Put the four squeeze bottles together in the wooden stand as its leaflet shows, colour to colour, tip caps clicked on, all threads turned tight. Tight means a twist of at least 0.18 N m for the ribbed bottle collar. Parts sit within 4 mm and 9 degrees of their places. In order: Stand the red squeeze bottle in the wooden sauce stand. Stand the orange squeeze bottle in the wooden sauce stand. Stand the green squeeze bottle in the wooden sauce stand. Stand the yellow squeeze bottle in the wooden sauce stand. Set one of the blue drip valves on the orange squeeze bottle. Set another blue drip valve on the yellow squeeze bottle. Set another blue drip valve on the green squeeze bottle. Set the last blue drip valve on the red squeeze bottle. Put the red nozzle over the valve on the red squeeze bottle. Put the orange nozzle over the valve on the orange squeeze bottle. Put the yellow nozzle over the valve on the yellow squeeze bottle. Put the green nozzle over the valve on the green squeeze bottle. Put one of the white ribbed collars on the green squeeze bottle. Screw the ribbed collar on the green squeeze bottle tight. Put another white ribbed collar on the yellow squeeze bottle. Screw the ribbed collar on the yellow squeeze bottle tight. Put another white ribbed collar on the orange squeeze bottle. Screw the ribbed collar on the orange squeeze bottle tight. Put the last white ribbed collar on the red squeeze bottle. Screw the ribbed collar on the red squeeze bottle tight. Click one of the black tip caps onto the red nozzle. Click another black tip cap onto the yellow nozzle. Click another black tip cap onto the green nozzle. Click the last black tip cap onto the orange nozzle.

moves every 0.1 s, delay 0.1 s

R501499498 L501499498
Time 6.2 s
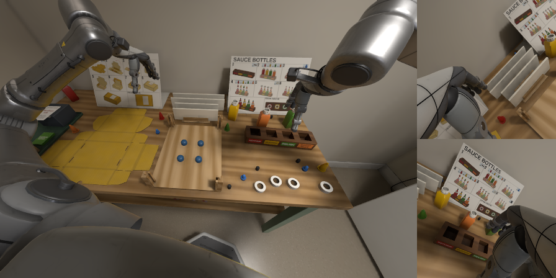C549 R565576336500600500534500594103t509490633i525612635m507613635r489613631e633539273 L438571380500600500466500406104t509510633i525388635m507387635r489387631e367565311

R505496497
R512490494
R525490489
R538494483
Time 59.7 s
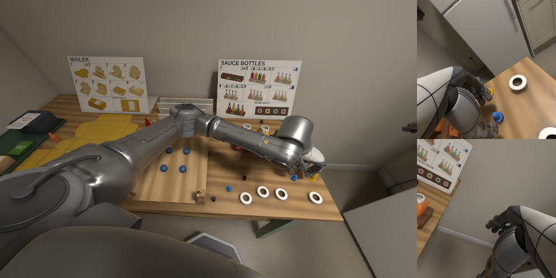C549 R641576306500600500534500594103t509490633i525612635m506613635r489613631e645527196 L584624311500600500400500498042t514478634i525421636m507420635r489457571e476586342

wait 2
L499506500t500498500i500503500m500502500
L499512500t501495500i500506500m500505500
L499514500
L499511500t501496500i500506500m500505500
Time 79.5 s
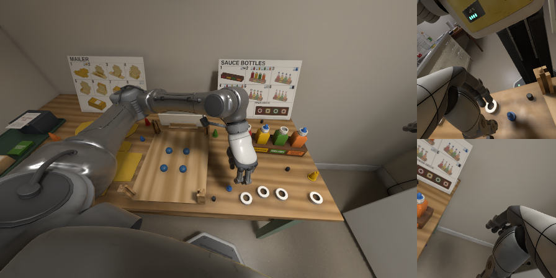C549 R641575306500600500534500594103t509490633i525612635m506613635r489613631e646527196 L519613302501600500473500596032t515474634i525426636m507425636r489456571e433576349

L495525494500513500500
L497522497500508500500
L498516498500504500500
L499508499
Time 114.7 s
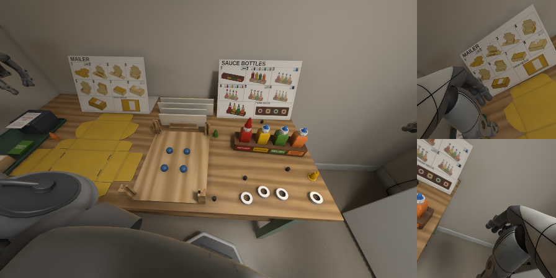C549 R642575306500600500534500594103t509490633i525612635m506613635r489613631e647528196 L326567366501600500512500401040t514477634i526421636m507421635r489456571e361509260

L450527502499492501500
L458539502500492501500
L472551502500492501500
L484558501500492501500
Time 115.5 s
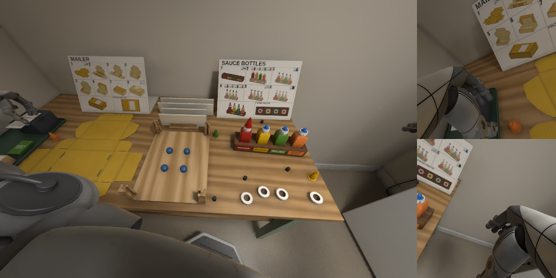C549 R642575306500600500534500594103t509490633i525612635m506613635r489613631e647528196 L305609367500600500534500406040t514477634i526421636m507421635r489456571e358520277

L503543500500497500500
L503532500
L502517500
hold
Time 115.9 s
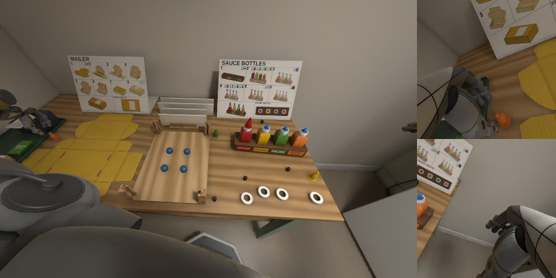C549 R642575306500600500534500594103t509490633i525612635m506613635r489613631e647528196 L306620367500600500535500407040t514477634i526421636m507421635r489456571e358524283

hold
hold
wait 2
L502499499
hold
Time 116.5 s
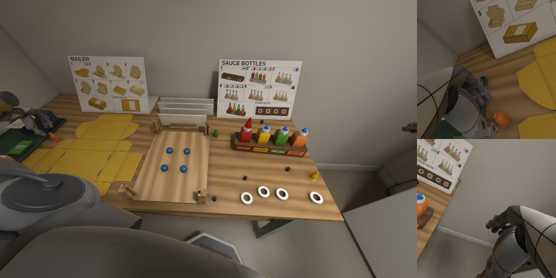C549 R642575306500600500534500594103t509490633i525612635m506613635r489613631e647528196 L306620367500600500535500407040t514477634i526421636m507421635r489456571e358524283

hold
hold
L501510498t501496500i500505500m500503500
L501520498t501494500i500506500m500505500
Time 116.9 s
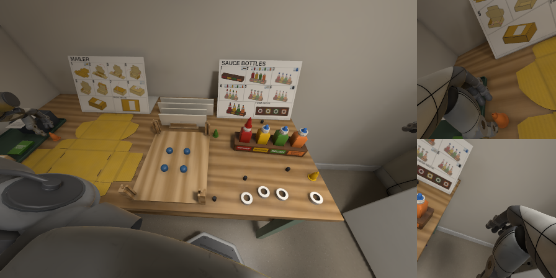C549 R642575306500600500534500594103t509490633i525612635m506613635r489613631e646528196 L306622367500600500536500407038t514477634i526422636m507422635r489456571e358525284

L500523498i500507500
L500519499t501495500i500507500m500505500
L499510499500499501500t501496500i500507500m500505500
Lt501496500i500507499m500505500
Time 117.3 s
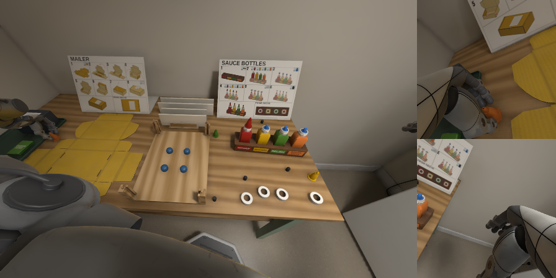C549 R642575306500600500534500594103t509490633i525612635m506613635r489613631e647528196 L306630367500600499536500407022t515469634i526433636m507429635r489456571e358528287

L500498498500500500500t501496500i500507499m500505500
Lt501496500i500506500m500505500
Lt501495500m500505500
Lt500500499i499499500m500505500
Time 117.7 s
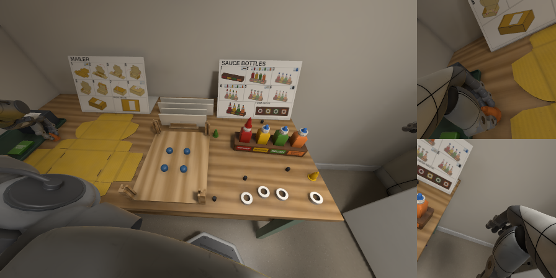C549 R642575306500600500534500594103t509490633i525612635m506613635r489613631e647528196 L306630367500600499536500407014t516467635i526438636m507435635r489456571e358528287

Lt500500499m500505500
Lt501494499i499505499m500501499
Lt501488497i499507498m499502498r500500497
Lt501491499i500505499m500500499
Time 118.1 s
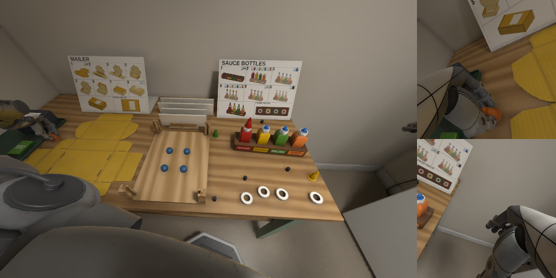C549 R642575306500600500534500594103t509490633i525612635m506613635r489613631e647528196 L306630367500600499536499407013t516466634i526438636m507436635r489456570e358528287

L500497499t501491498i499505499m500502499r500500497
L500485499t501490498i499506498m500503499r500500497
L500470499500501500500t501491498r500500497
L501455499500503500500r500500497
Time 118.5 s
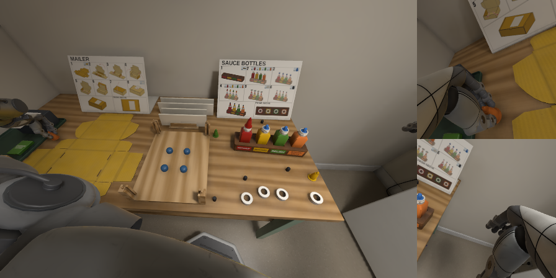C549 R642575306500600500534500594103t509490633i525612635m506613635r489613631e647528196 L306624366500600499535499406012t516465635i526438636m507436635r489456566e358526284

L501445499500504500500t501490497r500499497
L501441498500505500500t501489497i499507498r500499497
L501441499500506500500t501488496m500504498r500499497
L500441499500506500500t501488496i498508497r500499498
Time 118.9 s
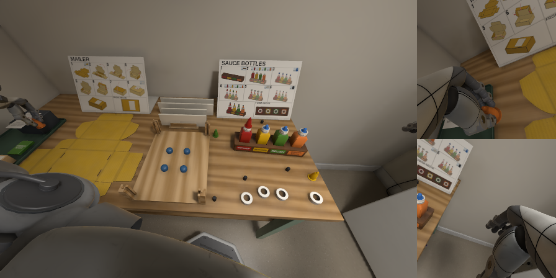C549 R642575306500600500534500594103t509490633i525612635m506613635r489613631e647528196 L306601367499600499529500404012t516465634i526438636m507436635r489455562e358518276

L500441499500506499500t501488496r500499498
L500440499500506499500t501488497r500499499
L502443499500506499500t501488497
L511451498500506500500
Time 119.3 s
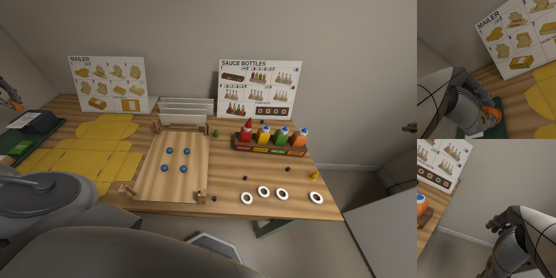C549 R642575306500600500534500594103t509490633i525612635m506613635r489613631e647528196 L306577367499600499521499402012t516465634i526438636m507436635r489454561e359515271

L523463498500506500500
L539478497500507500500
L550491496500507499500
L556498495500507499500
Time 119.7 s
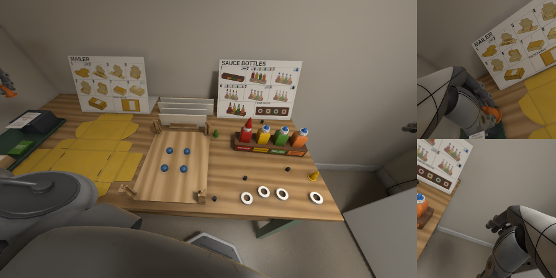C549 R642575306500600500534500594103t509490633i525612635m506613635r489613631e647528196 L321567366499600499511499401012t516465634i526438636m507436635r489454560e360510263

L558499496500508499500e505490479
L559500496500508499500
L558500496501508499500
L558501495500508499500
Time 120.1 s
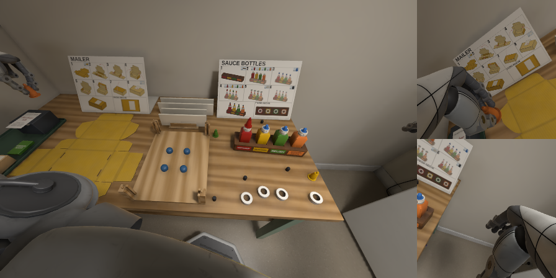C549 R642575306500600500534500594103t509490633i525612635m506613635r489613631e647528196 L347567364498600500499500400012t516465634i526438636m507436635r489454560e363505254

L559500495500509499500
L559500496500509498500
L558500496500509498500
L558501496500509499500
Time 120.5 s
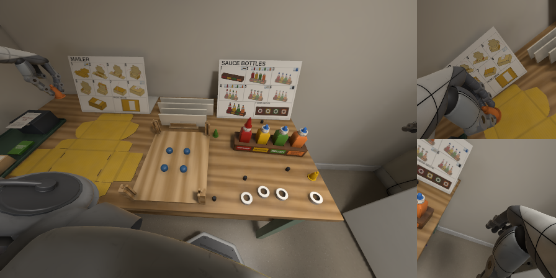C549 R642575306500600500534500594103t509490633i525612635m506613635r489613631e646528197 L368567363498600500488500401012t516465634i526438636m507436635r489454560e365502251

L558501496500509499500
L558500496500509498500
L558500496500509498500
L558500496500509499500
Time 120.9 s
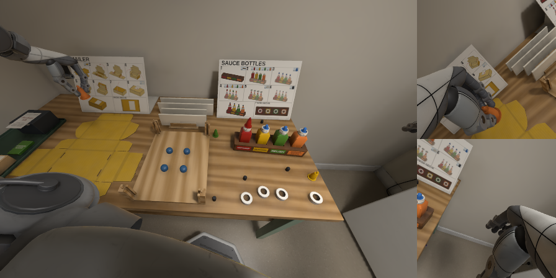C549 R642575306500600500534500594103t509490633i525612635m506613635r489613631e646528197 L392567361498600500475500403012t516465634i526438636m507436635r489454560e366500253

L558501496500509499500
L558501496500509499500
L557501496500509498500
L558500496500510498500
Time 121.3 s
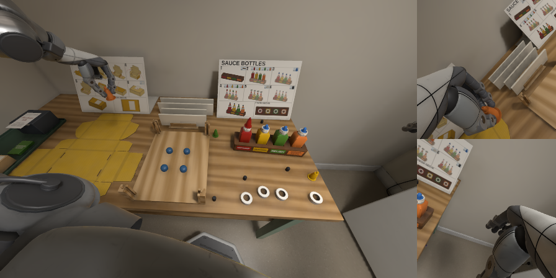C549 R642575306500600500534500594103t509490633i525612635m506613635r489613631e646528196 L416567360498600500464499407012t516465634i526438636m507436635r489454560e365501260

L558500496500510499500
L558500496500509499500
L558500496500509498500
L557500496500510499500
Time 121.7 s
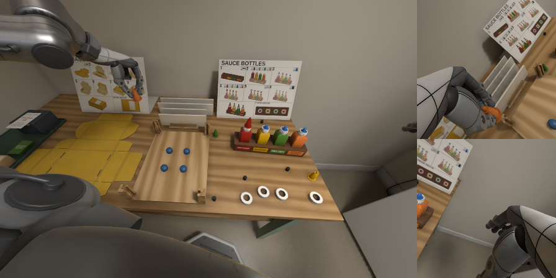C549 R642575306500600500534500594103t509490633i525612635m506613635r489613631e646528196 L444567358499600500450500413012t516465634i526438636m507436635r489454560e362511277

L557500496500510499500t501488496i498509497m500503499r500499500
L557500496500509499500e511563579
L557500496500509499500e525554577
L558499496500509500500
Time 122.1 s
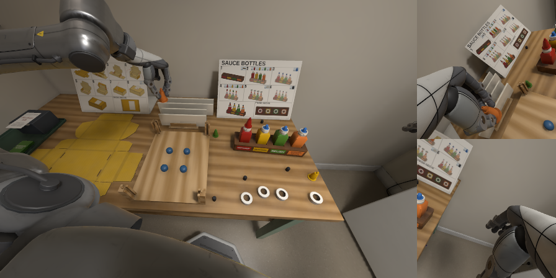C549 R642575306500600500534500594103t509490633i525612635m506613635r489613631e646528196 L465568357499600500440500420012t516465634i526438636m507436635r489453560e366534307

L558499495500509500500
L558500495500509500500
L557500495500509499500
L556499496500509499500
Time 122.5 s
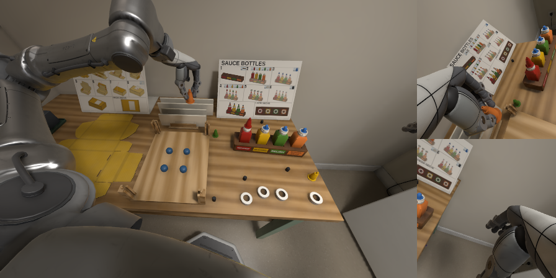C549 R642576306500600500534500594103t509490633i525612635m506613635r489613631e646527196 L489568355499600500431499428012t516465634i526438636m507436635r489453560e386546332

L556499495500509499500
L556499495501509499500
L557499496501509499500
L556500496500508499500
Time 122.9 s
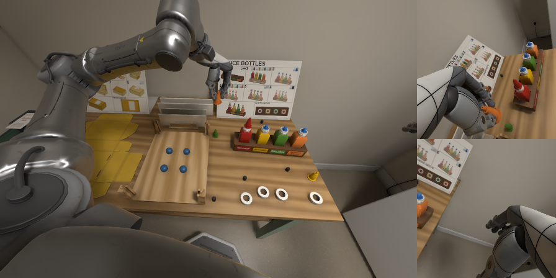C549 R642576306500600500534500594103t509490633i525612635m506613635r489613631e646527196 L516568353499600500421499439012t516465634i526438636m507436635r489453560e410549346

L552500496500507499500
L532499497501505499500
L511499499
hold
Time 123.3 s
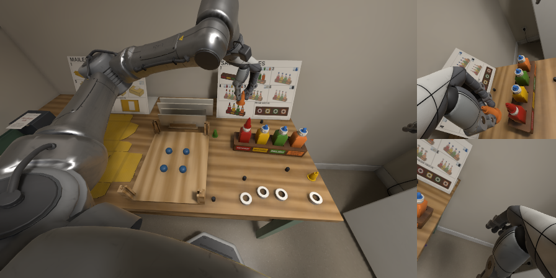C549 R641576305500600500534500594103t509490633i525612635m506613635r489613631e645527196 L527568352499600500417499444012t516465634i526438636m507436635r489453560e424550351

hold
hold
hold
L499500499
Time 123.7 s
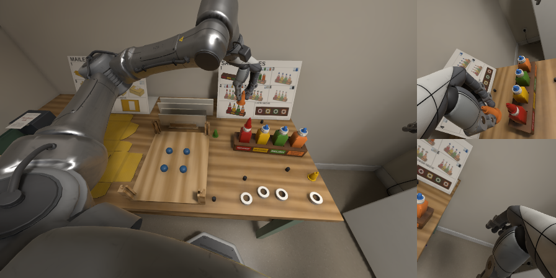C549 R642576306500600500534500594103t509490633i525612635m506613635r489613631e646527196 L527568353499600501417500443012t516465634i526438636m507436635r489453560e424550351

L497500499
hold
hold
hold
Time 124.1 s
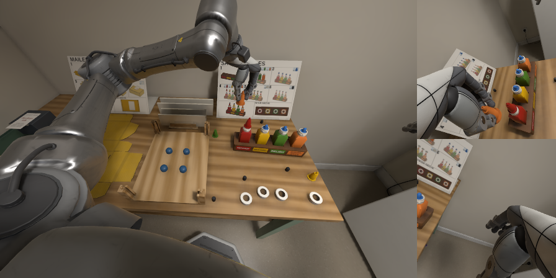C549 R641576306500600500534500594103t509490633i525612635m506613635r489613631e646527196 L527568353500600501418500443012t516465634i526438636m507436635r489453560e423550350

hold
L522499498500503500500
L545499497500506500500
L558499496500507500500
L558500496500507500500
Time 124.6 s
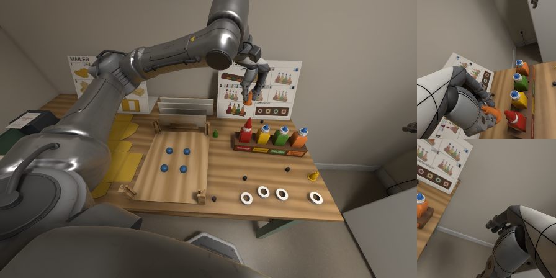C549 R642576306500600500534500594103t509490633i525612635m506613635r489613631e646527196 L539568352499600500415499448012t516465634i526438636m507436635r489453560e439550353

L556499496501507499500
L555499495501507499500
L555499495501507499500t501489497i498510496
L556500496501506498500
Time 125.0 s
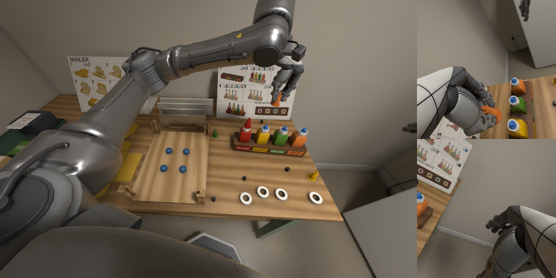C549 R641576305500600500534500594103t509490633i525612635m506613635r489613631e645527196 L563568350498600500410498457012t516465634i526438636m507436635r489453560e460548352

L556505496501506498500e549498489
L555512496500506499500e547502487
L548523496500506499500e541510487
L539533497501505498500
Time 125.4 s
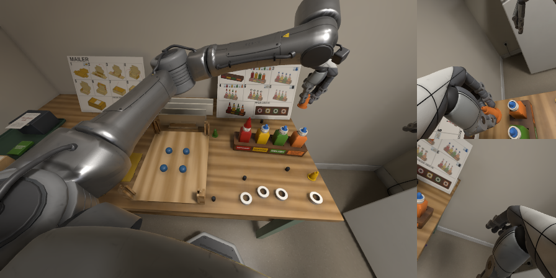C549 R641576306500600500534500594103t509490633i525612635m506613635r489613631e645527196 L586572349498600499406498465012t516466634i526439635m507436635r489453560e480549347

L525541498501504498500
L513540499501504498500
L503534499
L500525499
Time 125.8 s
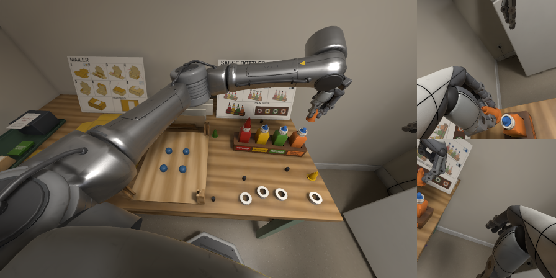C549 R641576306500600500534500594103t509490633i525612635m506613635r489613631e645527196 L596588348499600500404499471012t516466634i526439635m507436635r489453560e485558344

L499513499
hold
hold
hold
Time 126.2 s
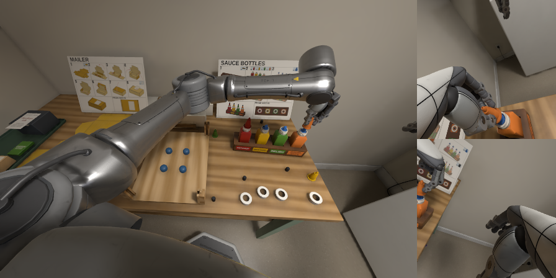C549 R641576306500600500534500594103t509490633i525612635m506613635r489613631e645527196 L596593348500600500404500471012t516466634i526439635m507436635r489453560e484561344

L498499500
hold
hold
L497498499
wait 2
Lt502488497i498509497m500502500
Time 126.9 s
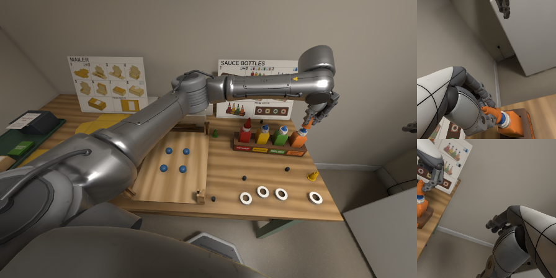C549 R641576306500600500534500594103t509490633i525612635m506613635r489613631e645527196 L596593348500600501404500471012t516466634i526439635m507436635r489453560e484561344

hold
L499501499
L500503498
L500506498
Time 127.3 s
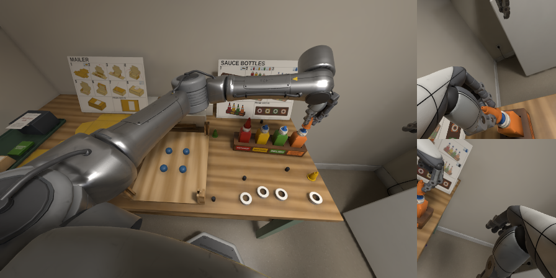C549 R641576306500600500534500594103t509490633i525612635m506613635r489613631e645527196 L596594348500600500404500471012t516465634i526439636m507436636r489453560e484561344

L499508499
L498510499
L498510499
L499508499
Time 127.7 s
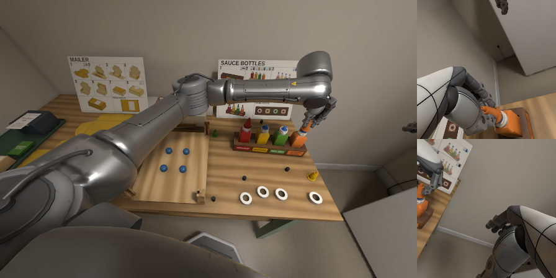C549 R641576306500600500534500594103t509490633i525612635m506613635r489613631e645527196 L596597348500600500404500471012t516465634i526439636m507436636r489453560e484564344

L499503499
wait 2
Lt501491498i498507498
L498499499t500497499i499502499m500501499
Lt500501500i500499500m500499500
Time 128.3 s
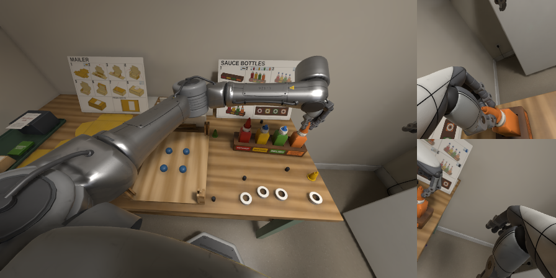C549 R641576306500600500534500594103t509490633i525612635m506613635r489613631e645527196 L596599348500600501404500471012t516466635i526439636m507436635r489453560e484565344

hold
L499499500i500499500m500499500
Lt500501500i500499500m500498500
Lt500503500i500497500m500496500
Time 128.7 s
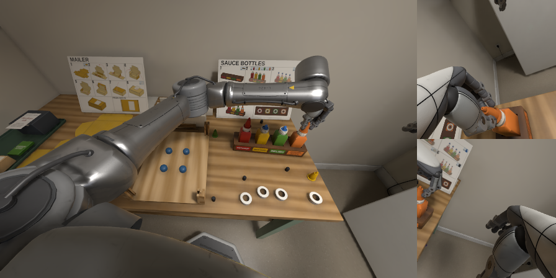C549 R641576306500600500534500594103t509490633i525612635m506613635r489613631e645527196 L596599348500600500404500471015t516467635i526437636m507435635r489453560e484564344

Lt499507499i500491499m500493500r500501503
Lt499508499i500488499m500491500r500501505
Lt499509500i500487500m500490500r500501506
L498495498t499505500r500501506
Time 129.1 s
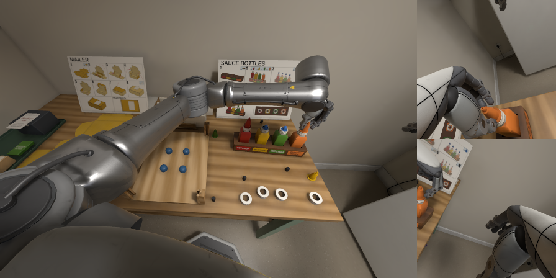C549 R641576306500600500534500594103t509490633i525612635m506613635r489613631e645527196 L596599348500600500404500471032t514475634i526427635m507426635r489454564e484564344

L499486496500501500500t500502500r500502505
L500483490500502500500i500499500r500502504
L502490481500503500500t500499500
L504501471500505500500e507499497
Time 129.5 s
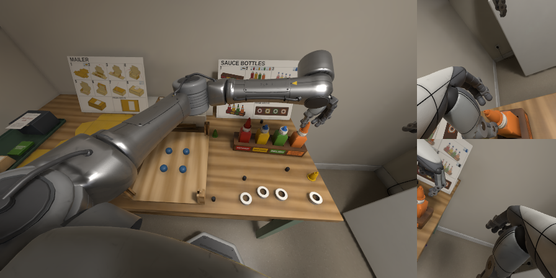C549 R641576305500600500534500594103t509490633i525612635m506613635r489613631e645527196 L597594344500600501403500474040t514478634i526421636m507421635r489457571e485562344

L506511463500509500500
L507518457500512500500
L507521455499513500500
L506524456499513500500
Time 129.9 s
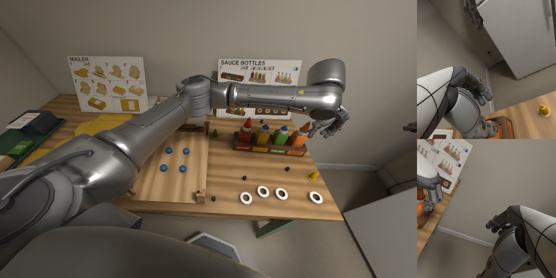C549 R641575306500600500534500594103t509490633i525612635m506613635r489613631e645527196 L600601328500600501401500489040t514477634i526421636m507421635r489457571e488565342

L506528459499513500500
L505530466500511500500
L503531477500508500500
L501528485500506499500
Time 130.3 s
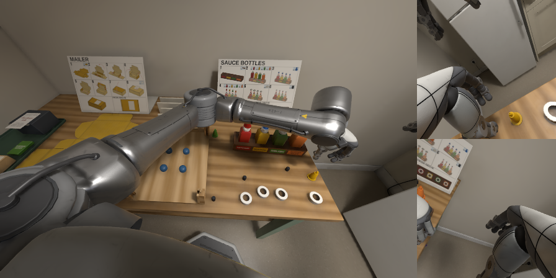C549 R641575306500600500534500594103t509490633i525612635m506613635r489613631e645527196 L602611315499600501400499503040t514477634i526421636m507421635r489457571e492573338

L499523494
L499514498
L499506499499500500500
hold
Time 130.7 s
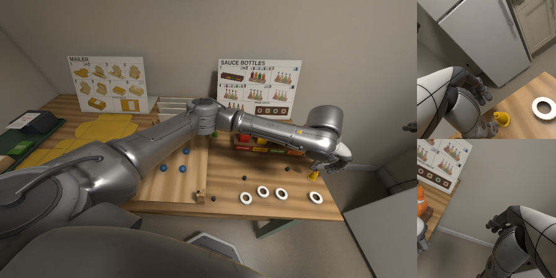C549 R641575306500600500534500594103t509490633i525612635m506613635r489613631e645527196 L603620312500600500400500507040t514477634i526421636m507421635r489457571e492578337

hold
hold
hold
L498510500t500499500i500502500m500502500
L498520499t501496500i500505500m500505500
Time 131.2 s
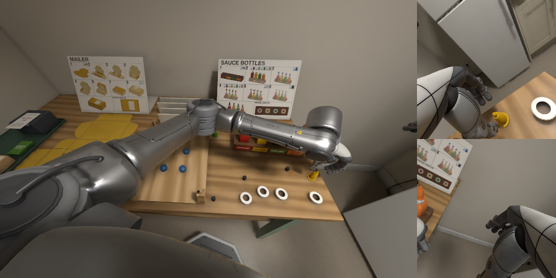C549 R641575306500600500534500594103t509490633i525612635m506613635r489613631e645527196 L603620312500600500400500507040t514477634i526421636m507421635r489457571e492579337

L498523499i500505500
L498518500t501496500i500506500m500505500
L498510500t501497500i500506500m500505500
L499503499t500497500i500506500m500505500
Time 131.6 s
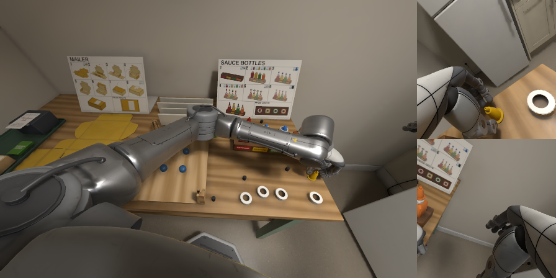C549 R641575306500600500534500594103t509490633i525612635m506613635r489613631e645527196 L602629312500600499400500507029t515473634i526428636m507427635r489457571e491584335

Lt500497500i500506500m500505500
Lt501497500i500506500m500505500
Lt501496500i500506500m500505500
Li500506500m500505500
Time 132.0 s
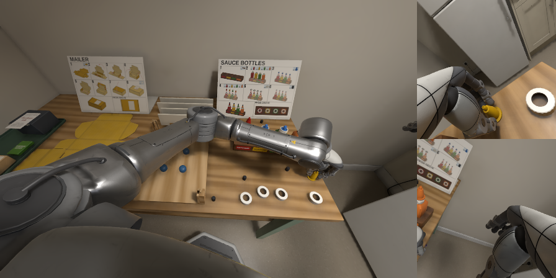C549 R641575306500600500534500594103t509490633i525612635m506613635r489613631e645527196 L603630312500600500400500507018t515469634i526435636m507434635r489457571e491584335

Lt501496501m500505500
Lt500501500i499501499m500505500
Lm500506500
Lt501494499i499505499m499502499
